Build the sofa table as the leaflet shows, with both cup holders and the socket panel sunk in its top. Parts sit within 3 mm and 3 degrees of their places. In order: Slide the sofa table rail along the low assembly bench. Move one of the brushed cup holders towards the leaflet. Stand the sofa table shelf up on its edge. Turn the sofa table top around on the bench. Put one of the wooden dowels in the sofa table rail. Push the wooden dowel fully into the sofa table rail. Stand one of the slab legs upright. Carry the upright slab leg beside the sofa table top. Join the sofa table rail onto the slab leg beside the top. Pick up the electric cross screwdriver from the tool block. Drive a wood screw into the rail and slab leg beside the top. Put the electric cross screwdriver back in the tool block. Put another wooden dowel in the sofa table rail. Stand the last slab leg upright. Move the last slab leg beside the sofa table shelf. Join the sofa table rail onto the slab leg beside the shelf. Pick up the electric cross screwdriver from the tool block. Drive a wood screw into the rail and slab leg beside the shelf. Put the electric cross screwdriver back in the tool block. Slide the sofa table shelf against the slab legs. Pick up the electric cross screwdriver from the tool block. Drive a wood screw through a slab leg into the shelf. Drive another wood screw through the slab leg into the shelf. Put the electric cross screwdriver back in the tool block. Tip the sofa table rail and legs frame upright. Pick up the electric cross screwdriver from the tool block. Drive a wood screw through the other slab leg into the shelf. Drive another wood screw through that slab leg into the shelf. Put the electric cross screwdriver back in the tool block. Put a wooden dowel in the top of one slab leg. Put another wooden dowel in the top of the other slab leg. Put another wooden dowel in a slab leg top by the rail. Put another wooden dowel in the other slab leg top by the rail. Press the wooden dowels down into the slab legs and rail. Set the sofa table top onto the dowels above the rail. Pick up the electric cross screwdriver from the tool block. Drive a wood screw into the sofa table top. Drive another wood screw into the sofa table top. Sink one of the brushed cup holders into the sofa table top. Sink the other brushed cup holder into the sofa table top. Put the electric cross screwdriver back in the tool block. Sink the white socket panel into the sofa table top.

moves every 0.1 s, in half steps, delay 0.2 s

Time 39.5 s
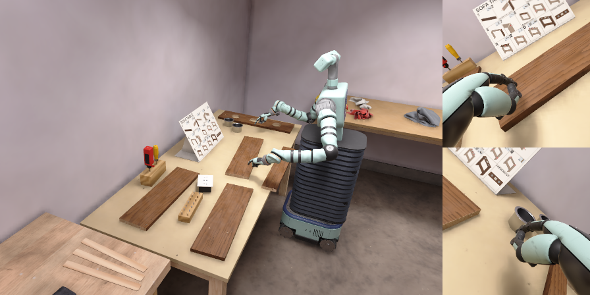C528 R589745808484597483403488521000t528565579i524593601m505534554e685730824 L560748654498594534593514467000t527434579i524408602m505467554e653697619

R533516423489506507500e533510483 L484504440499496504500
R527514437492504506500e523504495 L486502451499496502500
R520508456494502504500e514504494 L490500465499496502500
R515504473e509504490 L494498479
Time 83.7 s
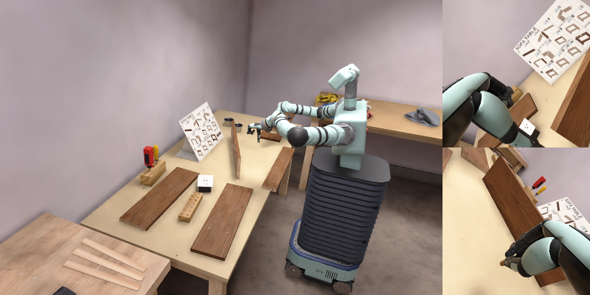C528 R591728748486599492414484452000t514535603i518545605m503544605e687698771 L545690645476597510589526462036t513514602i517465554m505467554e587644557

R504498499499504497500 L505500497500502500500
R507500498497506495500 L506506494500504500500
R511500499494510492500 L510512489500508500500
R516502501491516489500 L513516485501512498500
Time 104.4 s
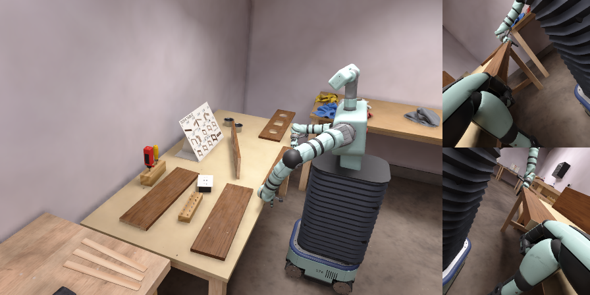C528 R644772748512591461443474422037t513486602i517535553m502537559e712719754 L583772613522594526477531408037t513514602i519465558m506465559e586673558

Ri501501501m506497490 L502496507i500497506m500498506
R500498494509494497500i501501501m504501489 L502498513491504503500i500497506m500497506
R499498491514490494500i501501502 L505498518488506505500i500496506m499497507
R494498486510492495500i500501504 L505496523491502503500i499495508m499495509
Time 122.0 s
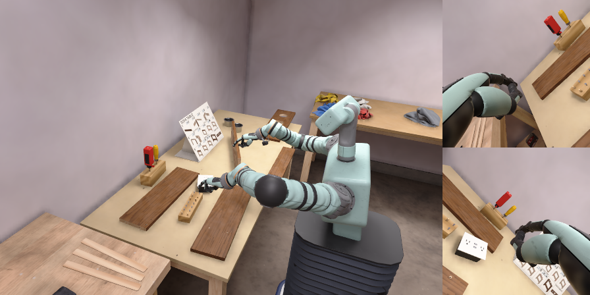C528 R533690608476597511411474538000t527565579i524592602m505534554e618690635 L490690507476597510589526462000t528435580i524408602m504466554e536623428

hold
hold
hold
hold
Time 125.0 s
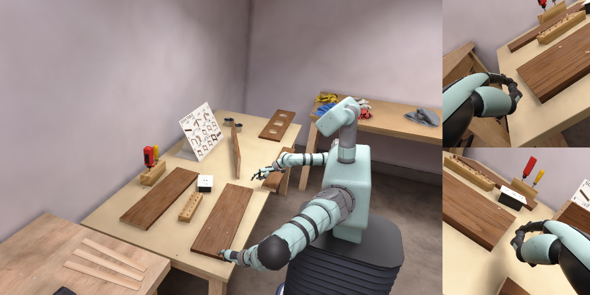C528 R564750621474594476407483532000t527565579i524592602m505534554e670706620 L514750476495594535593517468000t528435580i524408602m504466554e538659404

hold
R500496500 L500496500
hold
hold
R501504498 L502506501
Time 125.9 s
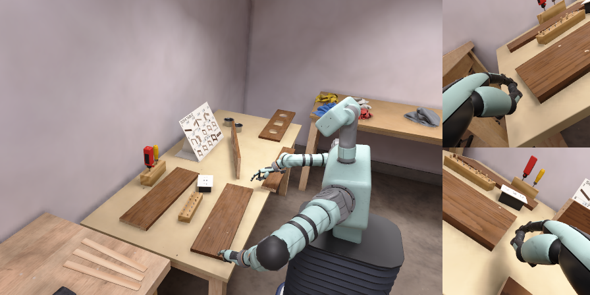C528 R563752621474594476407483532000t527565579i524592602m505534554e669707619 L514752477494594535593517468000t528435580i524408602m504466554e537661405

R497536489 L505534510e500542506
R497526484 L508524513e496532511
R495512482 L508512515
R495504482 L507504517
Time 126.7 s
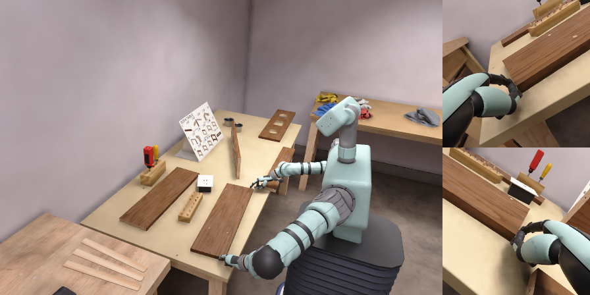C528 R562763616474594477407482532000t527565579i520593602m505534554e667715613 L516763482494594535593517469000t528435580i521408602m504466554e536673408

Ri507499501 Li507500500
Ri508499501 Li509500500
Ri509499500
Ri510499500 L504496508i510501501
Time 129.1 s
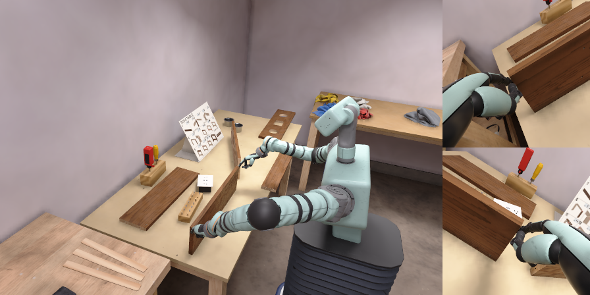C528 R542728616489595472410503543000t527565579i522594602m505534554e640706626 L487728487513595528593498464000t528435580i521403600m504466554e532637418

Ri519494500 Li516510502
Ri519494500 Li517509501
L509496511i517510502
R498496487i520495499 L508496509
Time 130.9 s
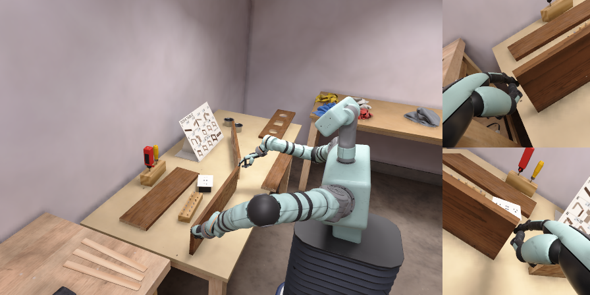C528 R543728618490595471410504542000t527565579i529590602m505534554e640705627 L485728485514595528593497464000t528435580i528410602m504466554e531635420

R504494499i508500500 L503498499i507501499
R505492504i507500499 L502494494i506500499
R508484509i505502499 L499486489i504499499
R508474513 L497474484i502499500
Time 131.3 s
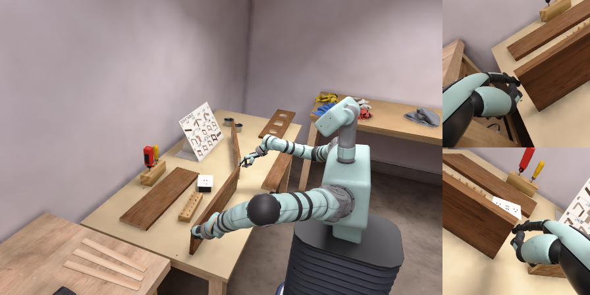C528 R543728619491595471409504541000t527565579i531589603m505534554e640705627 L485728484515595527593497462000t528435580i531412602m504466554e531635420

R509462511i497503499 L497462484i497497500e510466507
R506452506i491502500 L499452491i492497500e515468499
R503448503i490502500 L499448496i492498500e518476489
R503446503 L499448496e519482485
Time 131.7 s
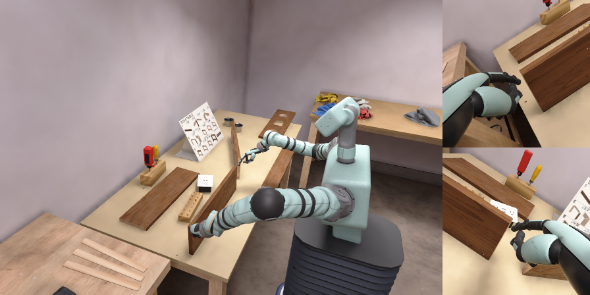C528 R544722621491595471408503540000t527565579i533591602m505534554e641701629 L484722481515595527592497461000t528435580i532409602m504466554e533630420

R503448503i497500500 L501450498i497500500e518490483
R502458501 L504460499
R503478499 L504480499i499500500
hold
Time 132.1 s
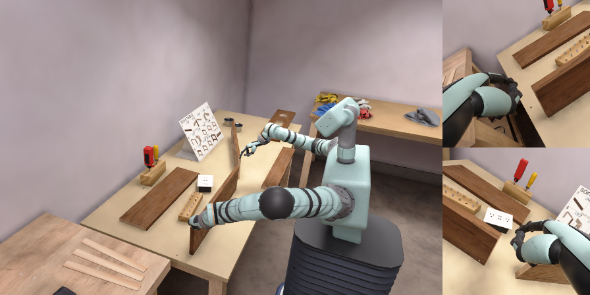C528 R545711622491595471408503540000t527565579i525592602m505534554e640695633 L483711481515595527592497461000t528435580i525408602m504466554e538626416

hold
hold
R502498501
hold
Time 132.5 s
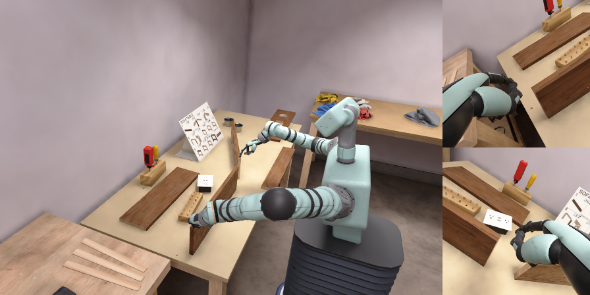C528 R545710622491595471408503539000t527565579i524592602m505534554e640693634 L483710481515595527592497460000t528435580i524408602m504466554e539625415

L506498500
hold
hold
hold
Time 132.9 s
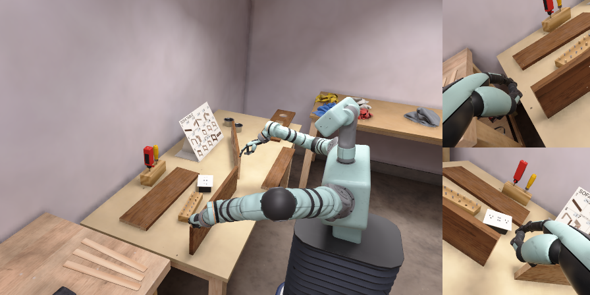C528 R545710622491595471408503539000t527565579i524592602m505534554e640693633 L484710481515595527592497460000t528435580i524408602m504466554e539625415

hold
hold
hold
hold
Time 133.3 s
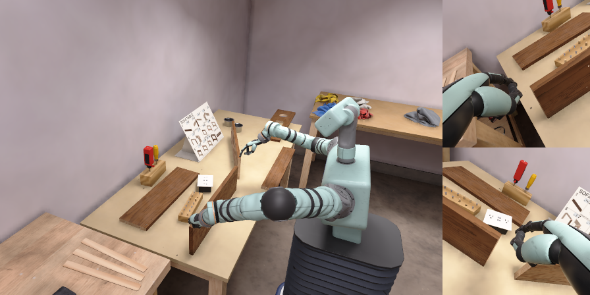C528 R545710622491595471408503539000t527565579i524592602m505534554e640693633 L484710481515595527592497460000t528435580i524408602m504466554e539625415

hold
hold
Lt499505506i499500500m500501503
Lt497523520i497501502m500499522
Lt493547526i495503502m499478544
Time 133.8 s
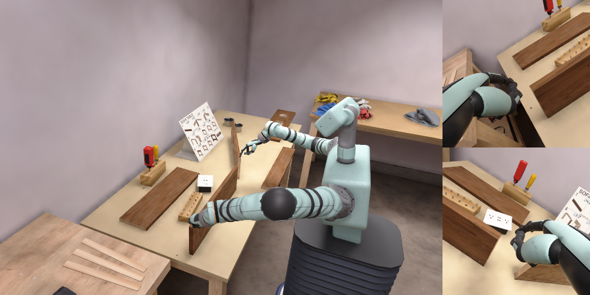C528 R545710622491595471408503539000t527565579i524592602m505534554e640693633 L484710481515595527592497460000t528435580i524408602m504466554e539625415

Lt490561518i495504502m499450545
Lt488553505m499452528
Lt491533498
Lt495517497m500485500
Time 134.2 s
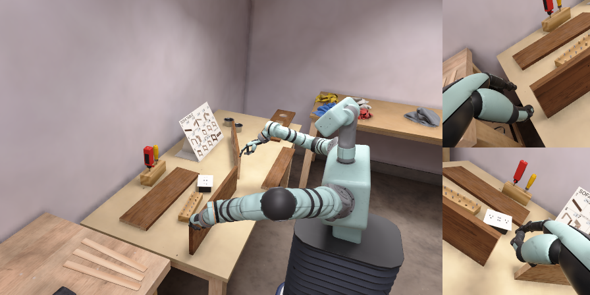C528 R545710622491595471408503539000t527565579i524592602m505534554e640693633 L484710481515595527592497460034t522476606i519412605m504448598e539625415

Lm500490499
Lt499503499
Lm500497500
hold
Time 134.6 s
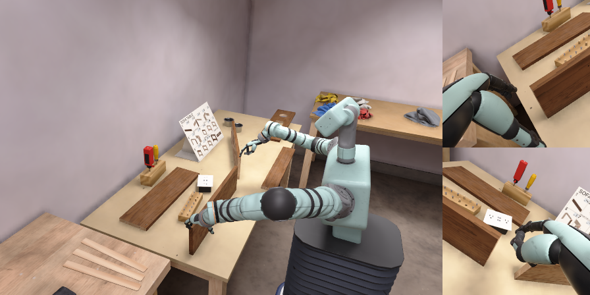C528 R545710622491595471408503539000t527565579i524592602m505534554e640693633 L484710481515595527592497460081t514509604i518413605m503413605e539625415

hold
R508492501502500501500 L505498510t500493501i500502500m500503500
R516486501504500501500 L509498524499500502500t500488501i500508500m500509500e489498515
R527480502506500502500 L511498544496500505500t500485501i500510500m500512500e481508519
R535474503510500503500 L514500561494500506500t500488500i500508499m500512500e474518523
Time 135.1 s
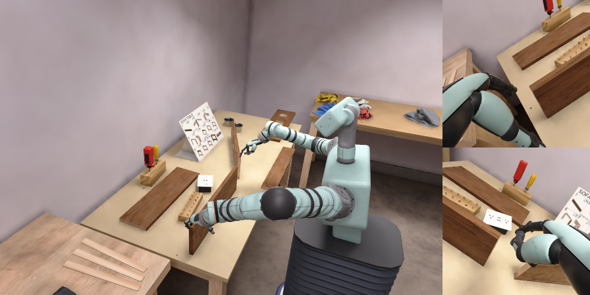C528 R545710622491595471408503540000t527565579i524592602m505534554e640693634 L484711482515595527592497460081t513509604i518414605m503411605e539625415

R544466506511500504500 L519502578492500506500t500495500i500509499m500512500e464530533
R552460508513500504500 L521500591491500508500t500495500i500504500m500505500e459520554
R556458508515500505500 L524500600493500508500i500505500m500505500e458506577
R560458509515502507500 L525500605493500510500t500494500m500501500
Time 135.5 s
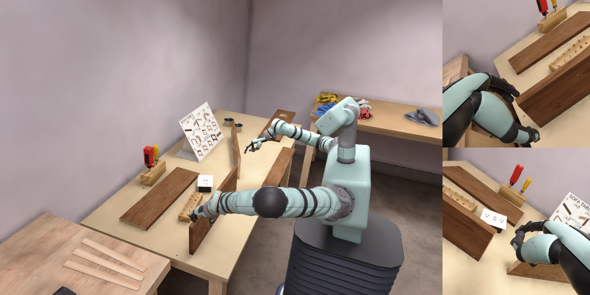C528 R552704623488597478408498540000t527565579i524592602m505534554e648689635 L487711495512597522592498460055t513494605i518426605m503426605e533629420

R560456509515502507500e553486492 L524502602491500510500t501483498i500511499m500505499
R559456506515500505500e547490490 L524504602491500508500t500497500i500503500m500502500
R559458506516500503500e545494489 L524502602493500510500t500504500i500498500
R559458506516500503500 L524502602493500510500
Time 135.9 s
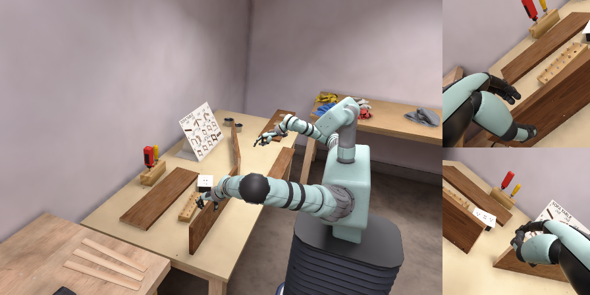C528 R563697626483598488409490540000t527565579i524592602m505534554e661685634 L491712515506599516592501460046t513489605i518431605m503429605e525629440

R558458508515502505500 L523502598491500508500
R556458508513502504500 L520500593491500508500
R549464503511500504500 L518500581493500508500e515506595
R539470502511500504500 L516498566496500507500
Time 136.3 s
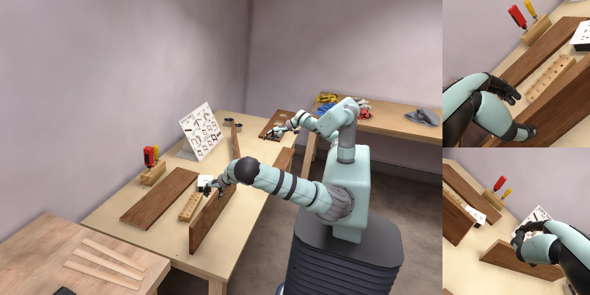C528 R577686628479598501410480539000t527565579i524592602m505534554e671685631 L496714541499600508592504460045t513489604i518432605m503431605e523630465

R527478502 L511498544498500506500
R517486499504500499500 L507500525499500504500
R509490499 L503498511
R503494497
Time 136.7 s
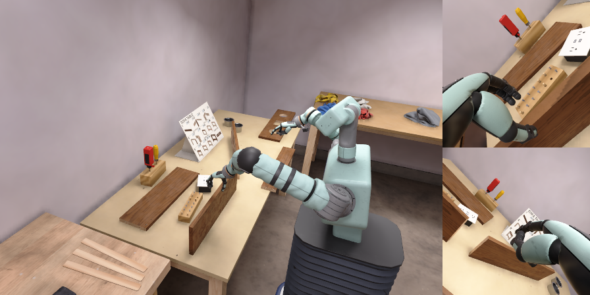C528 R586680630476597509411474537000t527565579i524592602m505534554e677686628 L500714556495600503592506460046t513490604i518431605m503431605e526631481

hold
hold
hold
hold
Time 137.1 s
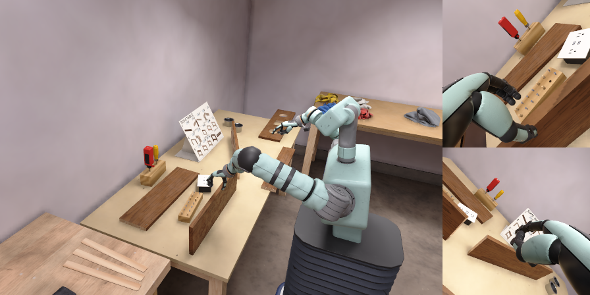C528 R587680630476597510411474537000t527565579i524592602m505534554e678686627 L500714558494600503591507460046t513490604i518431605m503431605e527632483

L499498496
L497496495
L497496495
hold
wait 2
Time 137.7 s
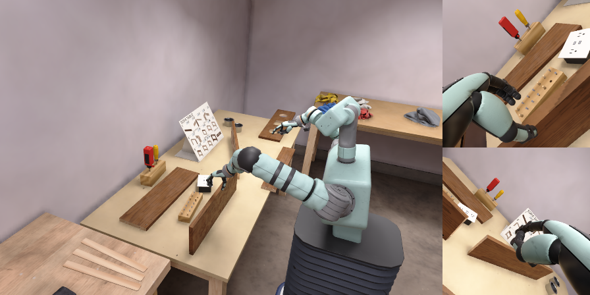C528 R587680630476597510411474537000t527565579i524592602m505534554e678686627 L499714557494600503591507460046t513490604i518431605m503431605e527632483

L503504499
L503514499
L501526496
L503536497
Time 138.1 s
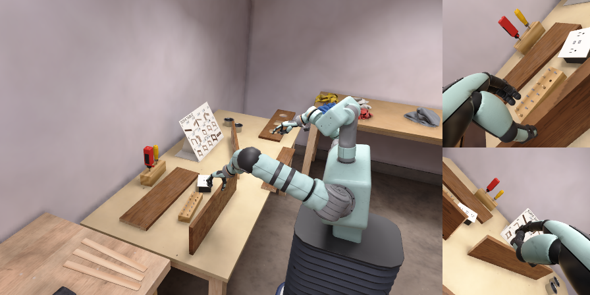C528 R587680630476597510411474537000t527565579i524592602m505534554e678686627 L499716558494600503591507460046t513490604i518431605m503431605e527632483

L503540497
L501536496
L503528497
L503518497
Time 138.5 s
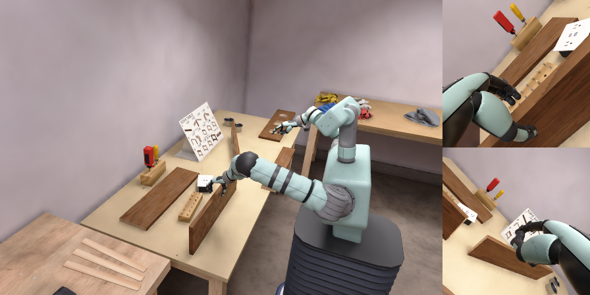C528 R587680630476597510411474537000t527565579i524592602m505534554e678686627 L499724557494600503591507460046t513490604i518431605m503431605e526638485

L501508498
L501500498e502502507
Le504496508
hold
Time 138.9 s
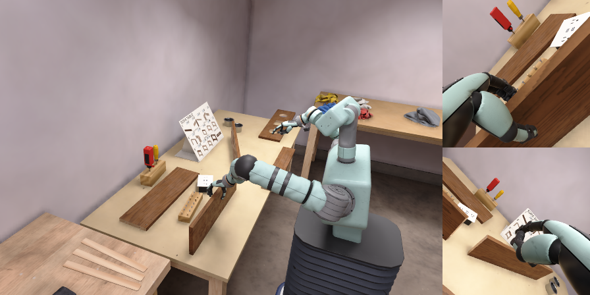C528 R587680630476597510411474537000t527565579i524592602m505534554e678686627 L500728557494600503591507460046t513490604i518431605m503431605e525642486

hold
Lt500497500i500503500m500503500
Lt500495500i500505500m500505500
Li500505500m500505500
Lt500495500i500505500m500505500
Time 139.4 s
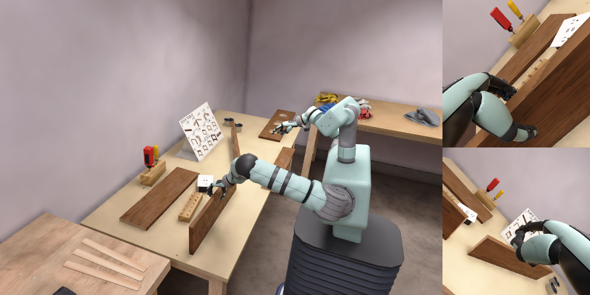C528 R587680630476597510411474537000t527565579i524592602m505534554e678686627 L500728557494600503591507460045t513489604i518432605m503432605e526641486

Lt500496500i500505500m500505500
Lt500496500i500505500m500505500
Lt499496500i500505500m500505500
Lt499496500i500505500m500505500
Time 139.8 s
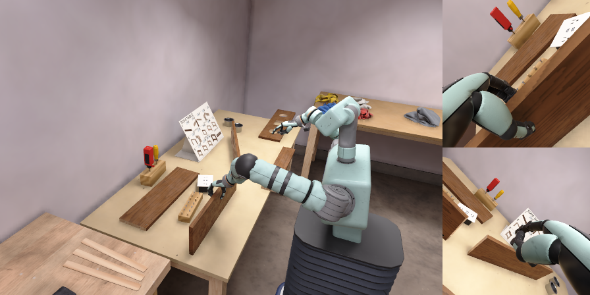C528 R587680630476597510411474537000t527565579i524592602m505534554e678686627 L500728557494600503591507460032t513483605i518439605m503438605e526641486

Lt500496500i500505500m500505500
Lt500495500i500505500m500505500
Lt500495500i500505500m500505500
Lt500495500i500505500m500506500
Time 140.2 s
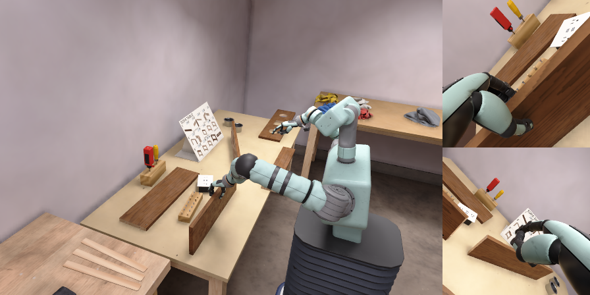C528 R587680630476597510411474537000t527565579i524592602m505534554e678686627 L500728557494600503591507460022t513479605i518445605m503445605e526641486

Lt500497499i500502499m500502499
Lt501489497i500506498m500503498
Lt502481494i499510496m500505497
Lt502480493i499512496m500506497
Lt502480493i499514495m500508497
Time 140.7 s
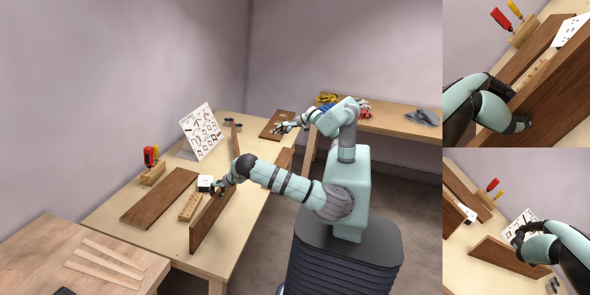C528 R587680630476597510411474537000t527565579i524592602m505534554e678686627 L500728557494600503591507460016t513477605i518448605m503448606e526641486

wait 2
L501490496m501508497
L503482497
L508472494
L518462491
L535454484
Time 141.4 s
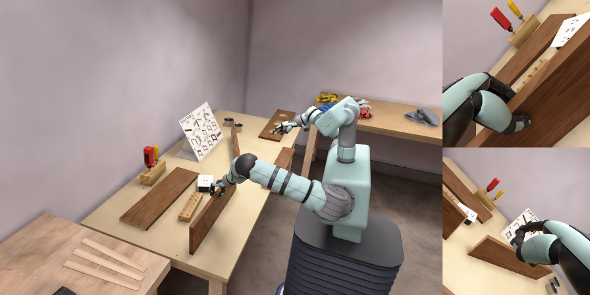C528 R587680630477597510411475537000t527565579i524592602m505534554e678686627 L500727557494600503591507460014t513475605i517449605m503448606e526640486

L551456479
L566466473
L575476470
L571482470e515470505
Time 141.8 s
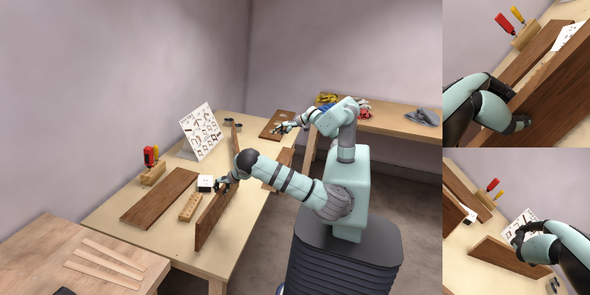C528 R587680630476597510411474537000t527565579i524592602m505534554e678686627 L507720554493600503591507460014t513475605i517449605m503449606e527633483

L561486474
L545488479
L530490486
L515492492
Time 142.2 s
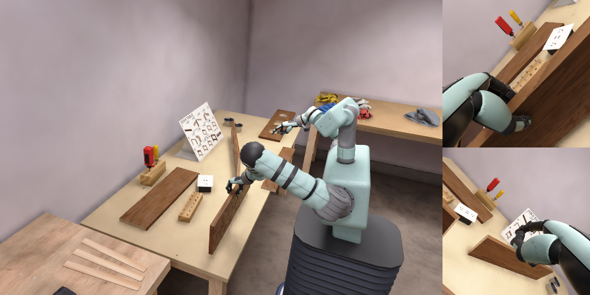C528 R587680630477597510411475537000t527565579i524592602m505534554e678686628 L522717549493600504591508460014t513475605i517449605m503449606e529626483

L506492496
hold
hold
hold
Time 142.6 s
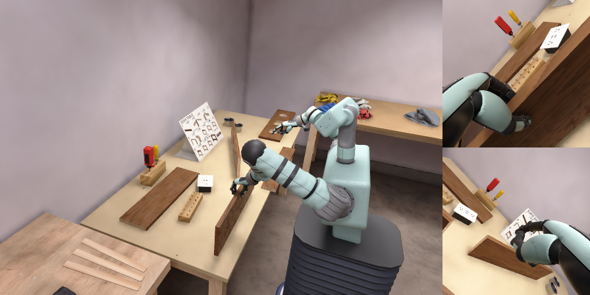C528 R587680630476597510411475537000t527565579i524592602m505534554e678686628 L525717547494600503591507460014t513475605i517449605m503449606e530625483

hold
L503492499
L504492499
hold
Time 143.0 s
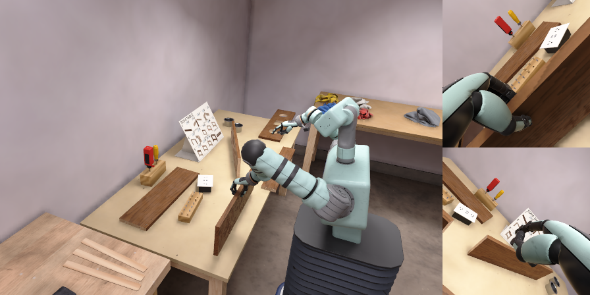C528 R587680630476597510411475537000t527565579i524592602m505534554e678686628 L525717547494600503591507460014t513475605i517449605m503449606e530625484

Lt501480492i500513495
hold
hold
B500499500
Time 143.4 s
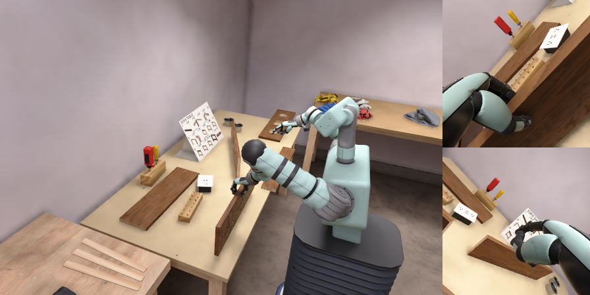C528 R587680630476597510411475537000t527565579i524592602m505534554e678686628 L526717547494600503591507460014t513475605i518449605m503449606e530625484

B500495500
B501490500
B501485500
B501480500
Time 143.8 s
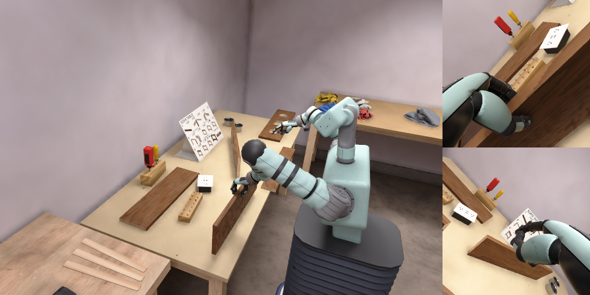C528 R587679630477597510411475537000t527565579i524592602m505534554e678686628 L526717548494600503591507460014t512475604i519449605m504449606e531625485

L504494501 B502475499
B502470499
B502465500
B503460500
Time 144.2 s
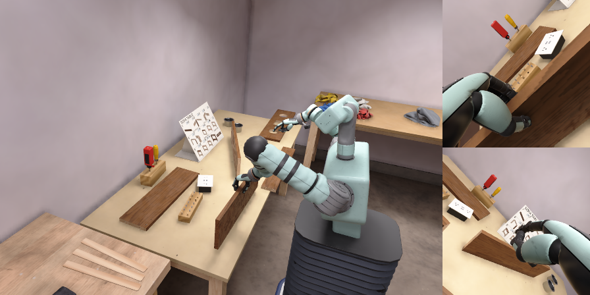C528 R590679639477597510411474537000t527565579i524592602m505534554e681686637 L529717556494600503591507460014t512475604i519449605m504449606e533625493

B503456499
B503452499
B503448499
B504445499
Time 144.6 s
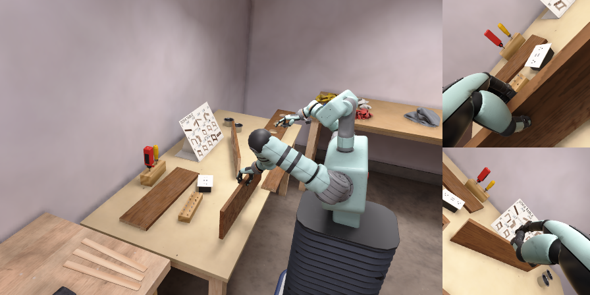C528 R596680656477597510411475537000t527565579i524592602m505534554e687686653 L534717573494600503591507460014t512475604i519449605m504449606e539625510

B504442500
B504438500
B504436499
B504434499
